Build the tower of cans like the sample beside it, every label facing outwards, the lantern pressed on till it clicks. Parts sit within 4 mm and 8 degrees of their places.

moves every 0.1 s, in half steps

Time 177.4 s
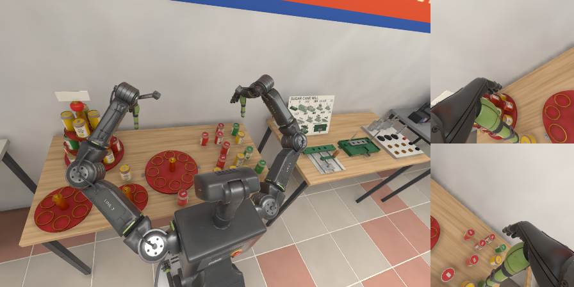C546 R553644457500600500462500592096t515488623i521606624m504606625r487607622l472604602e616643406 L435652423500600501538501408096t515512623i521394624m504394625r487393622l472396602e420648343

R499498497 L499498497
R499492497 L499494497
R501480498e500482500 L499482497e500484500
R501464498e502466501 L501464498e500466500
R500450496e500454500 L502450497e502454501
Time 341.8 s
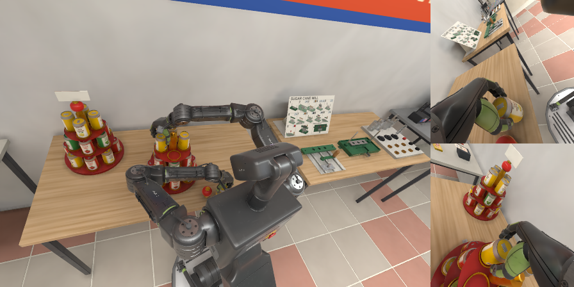C546 R465672413500600500417500556063t515507624i524584626m506585625r490542559l478540554e561625418 L550722387500600500419500442045t515486624i524427625m506425625r490460559l479460554e455673358

Rr500499505l501498503
Rl501498503
Rr500500502l501499503 Lt500492500r500499499l500499499
Rr500500502
R501494498
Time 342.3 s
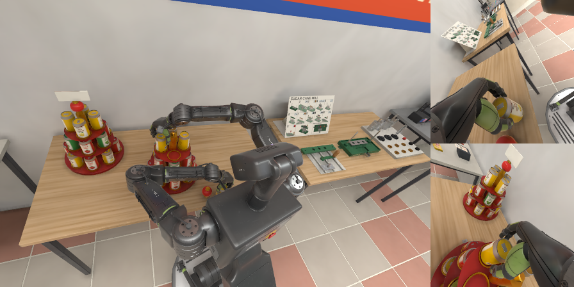C546 R465672413500600500417500556064t515507624i524586626m506586625r490540565l479538558e561625418 L550722387500600500419500442045t515486625i524427625m506425625r490459558l478458552e455673358

R501476498l500501501
R503454499 L500494500
R511432502500496500500l500501501 L498474499500502500500
R519420507500490500500e520474498 L492448498500504500500
R542438520500486500500e543478513 L481418496500506500500
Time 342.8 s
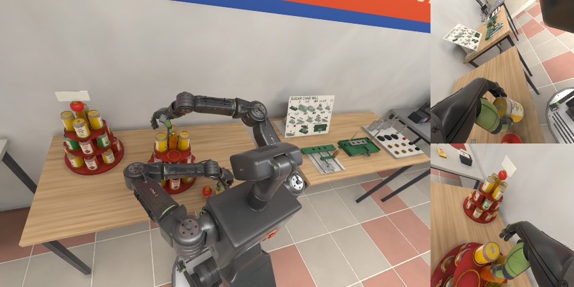C546 R467659414501600500415501553064t515507624i524586626m506586625r490541566l478539559e563620416 L549717387500600500418500443045t515486625i524427625m506425625r490458558l478458552e454669358

R565464531501484503500 L469400494500508500500
R583490541499482502500 L451402492500508500500
R589504545500482500500 L434412494499510502500
R591514546501482498500 L424420495497510501500
R590516543500482500500e593528535 L418422498498510499500
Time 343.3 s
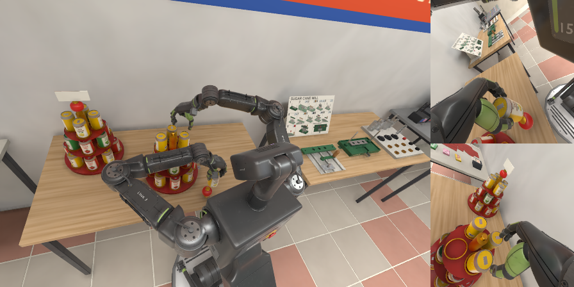C546 R490657426500600500407500538064t515507624i524586626m506586625r490541566l478539559e585623427 L532691385500600500413500450045t515486625i524427625m506425625r490458558l478458552e443654347

R587522541500482500500e588530528 L416424505500508500500
R579532539500482500500e582538522 L418424510500508500500
R566554534501482498500 L419424516499510502500
R556574528499482497500 L419424520499510502500
R550586525498482499500 L420424525498510499500
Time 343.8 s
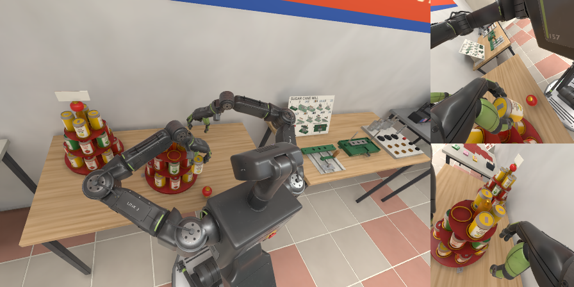C546 R508671436500600500402500521064t515507624i524586626m506586625r490541566l478539559e606634433 L509671389500600500409500458045t515486625i524427625m506425625r490458558l478458552e436649334

R549588524500482500500 L422426531498510499500
R549586524500482500500e549550503 L426426536499508502500
R549586524500482500500 L429424539501508503500e513466517
R547586523500482500500 L433424544501508503500e521460528
R544582521501484498500 L437432544499508502500e526462536
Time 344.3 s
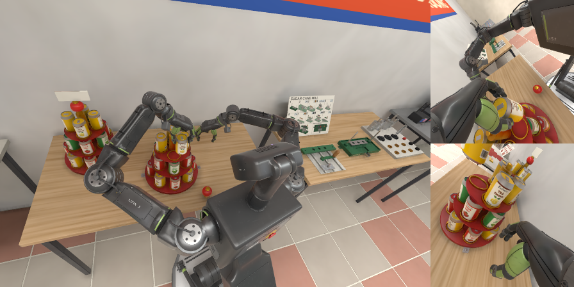C546 R521695442500600500400500504064t515507624i524586626m506586625r490541566l478539559e620649434 L490651400500600500406500466045t515486625i524427625m506425625r490458558l478458552e438642336

R530566515500488500500 L451456536500508500500
R518548508500492500500 L466486527500508500500
R509528501 L483532513
R505514499 L494570503501502503500
R502506497 L498576496
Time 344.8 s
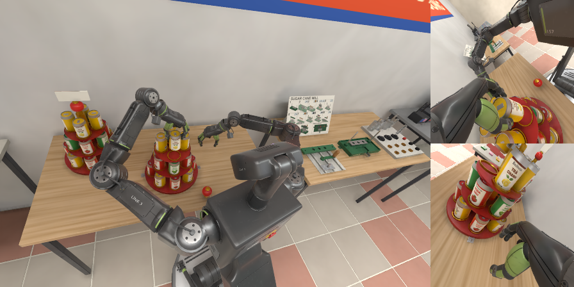C546 R525705444500600499400500499064t515507624i524586626m506586625r490541566l478539559e624655434 L483657405500600500405500470045t515486625i524427625m506425625r490458558l478458552e440643340

R499500497 L500562496
L502540497e493516492
L501520498
L501504498
hold
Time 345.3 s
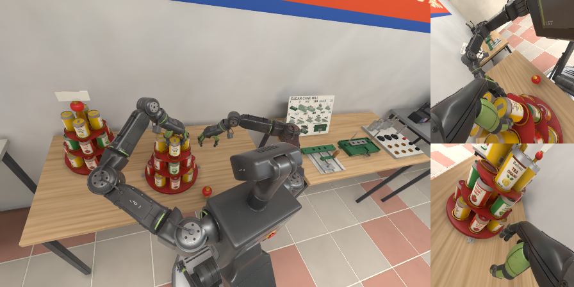C546 R525705444500600500400500499064t515507624i524586626m506586625r490541566l478539559e624655434 L483665405500600500405500470045t515486625i524427625m506425625r490458558l478458552e438648337

hold
hold
hold
R499498497
R499500497
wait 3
L500504496
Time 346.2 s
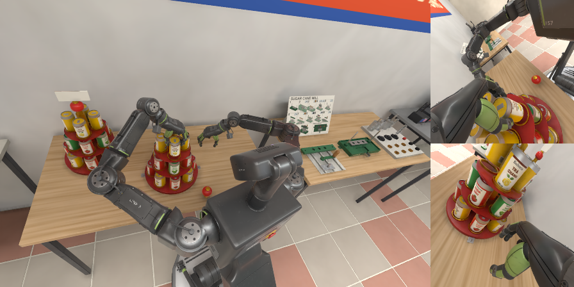C546 R524706444500600500400500499064t515507624i524586626m506586625r490541566l478539559e623656434 L483665405500600500405500470045t515486625i524427625m506425625r490458558l478458552e438648337

L500508496
L499512497
L501512498500498500500
L501510498
L501508498
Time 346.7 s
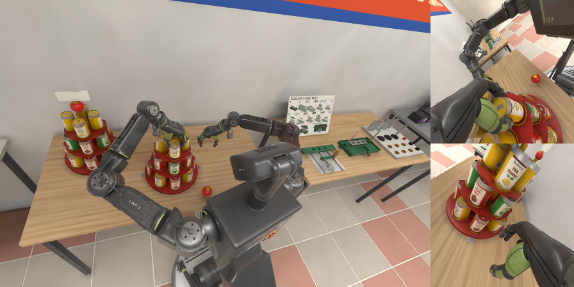C546 R524706444500600500400500499064t515507624i524586626m506586625r490541566l478539559e623656434 L483669405500600500405500469045t515486625i524427625m506425625r490458558l478458552e437650337

L501506498
L502504497
hold
L501500498
hold
hold
